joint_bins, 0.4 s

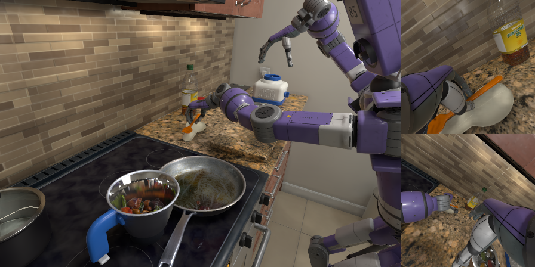R joints 154 43 -77 111 -88 105 -107, 439 -129 1258, 0 0 -100, 99 -10 0, 96, tips 15 -12 123, 21 106 124, 4 106 125, -13 107 122. L joints 104 -2 -70 48 25 -61 62, 747 -48 967, 27 -7 -96, -96 -10 -26, 8, tips 15 -36 124, 21 -60 125, 4 -58 125, -13 -56 121. Torso joints 413. Camera 240 857 1389, 42 -80 -43, -88 -48 4

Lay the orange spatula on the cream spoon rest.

128 128 128 128 128 128 128 255 128 128 128 128 128 128 128 128 128 128 128 128 127 129 107 123 134 140 142 0 128 128 128 128 128 128 128 128 128 128 128 128 128
